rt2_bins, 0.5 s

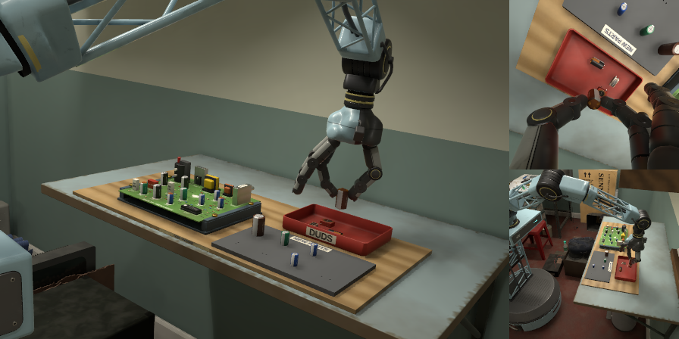R 905 46 906, -3 3 -100, -58 81 4, 19, tips 0 -23 175, 30 95 176, 0 20 177, -30 94 176. Base. Camera -1 -534 1213, 71 66 -26, 69 -72 8

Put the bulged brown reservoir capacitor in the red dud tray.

0 131 124 121 128 128 128 249 128 128 128 128 128 128 128 128 128 128 128 128 128 128 128
